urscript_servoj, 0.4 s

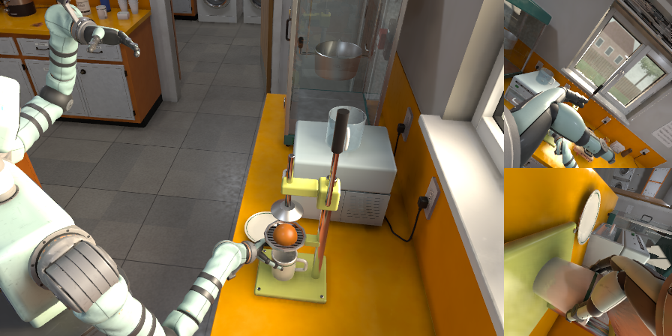R joints 9 14 -9 95 142 51 139, 531 -316 1002, 47 -73 -50, 84 54 0, 68, tips 12 0 105, 17 80 105, 3 81 105. L joints 77 48 -7 106 -96 84 -108, 335 56 1620, -46 -88 -13, -88 44 16, 81, tips 13 10 103, 18 -89 104, 3 -89 105. Torso joints 441. Camera -108 -762 1962, 59 52 -62, 66 -75 0
servoj([0.1562, 0.2359, -0.1643, 1.6495, 2.4698, 0.8975, 2.4264]) # right
rq_move(40) # right
set_thumb([0.012, 0.000, 0.105]) # right
set_index([0.017, 0.080, 0.105]) # right
set_middle([0.003, 0.081, 0.105]) # right
servoj([1.3523, 0.8338, -0.1142, 1.8442, -1.6670, 1.4664, -1.8916]) # left
rq_move(0) # left
set_thumb([0.013, 0.010, 0.103]) # left
set_index([0.018, -0.089, 0.104]) # left
set_middle([0.003, -0.089, 0.105]) # left
set_torso([0.441])

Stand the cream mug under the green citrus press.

servoj([0.1574, 0.2371, -0.1656, 1.6567, 2.4712, 0.9086, 2.4178]) # right
rq_move(27) # right
set_thumb([0.011, -0.003, 0.105]) # right
set_index([0.017, 0.083, 0.105]) # right
set_middle([0.003, 0.083, 0.105]) # right
servoj([1.3521, 0.8342, -0.1135, 1.8451, -1.6668, 1.4665, -1.8908]) # left
